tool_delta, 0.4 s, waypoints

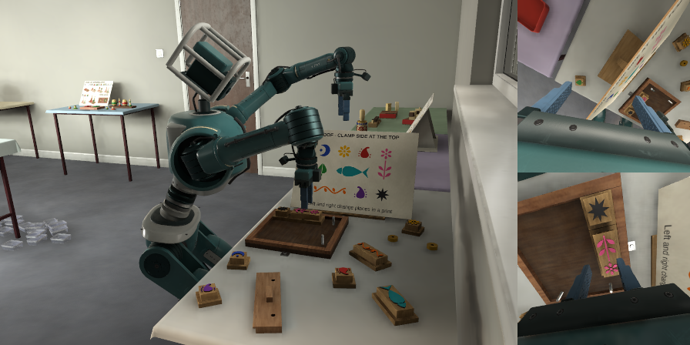R 136 497 1305, 0 100 0, 37 0 93, 46. L 300 256 1555, 0 100 0, -4 0 -100, 110. Base. Camera 580, -1 29 96, 100 4 0

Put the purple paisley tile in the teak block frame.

R492473482501501501500 L500500500 B500500500
